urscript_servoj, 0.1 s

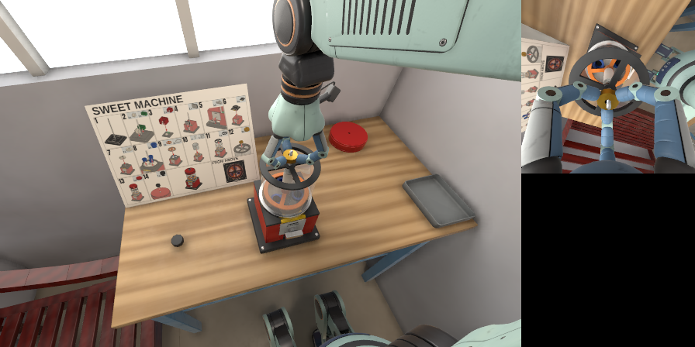R joints -8 -11 108 -2 71 -165, 348 44 268, 0 0 -100, -99 12 0, 24, tips 0 -21 132, 17 10 131, -18 8 132. Torso joints 117. Base. Camera 63 189 619, 59 -17 -79, -28 -96 0
servoj([-0.1393, -0.1934, 1.8865, -0.0278, 1.2358, -2.8811])
rq_move(212)
set_thumb([0.000, -0.021, 0.132])
set_index([0.017, 0.010, 0.131])
set_middle([-0.018, 0.008, 0.132])
set_torso([0.117])
set_base([0.000, 0.000, 0.0000])

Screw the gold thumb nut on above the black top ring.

servoj([-0.1390, -0.1913, 1.8932, -0.0278, 1.2270, -2.8812])
rq_move(239)
set_thumb([0.000, -0.017, 0.130])
set_index([0.011, 0.007, 0.128])
set_middle([-0.011, 0.006, 0.128])
